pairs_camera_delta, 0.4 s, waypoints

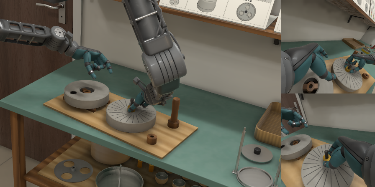R -31 51 1768, -61 58 54, 34 -42 84, 13, tips 15 27 124, 15 65 125, 6 45 63, -10 42 56. L -150 -79 1822, 49 86 -17, -70 27 -66, 45, tips 15 -5 125, 15 -88 126, 6 -44 74, -10 -40 66. Base. Camera 927, 8 -88 -46

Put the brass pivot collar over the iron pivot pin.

R: position x=+0 y=+4 z=+2 rotation rx=-0.1 ry=+0.1 rz=-0.1 grip=-13 thumb thumb_x=+1 thumb_y=+10 thumb_z=-3 index index_x=+1 index_y=-11 index_z=-4 middle middle_x=+0 middle_y=+0 middle_z=+1 ring ring_x=+0 ring_y=+0 ring_z=+1 | L: position x=+0 y=+0 z=+0 grip=-1 thumb thumb_x=+0 thumb_y=-1 thumb_z=-1 index index_x=+0 index_y=+0 index_z=+0 middle middle_x=+0 middle_y=+0 middle_z=-1 ring ring_x=+0 ring_y=+0 ring_z=+0 | base forward=+0 left=+0 turn_left=+0.0
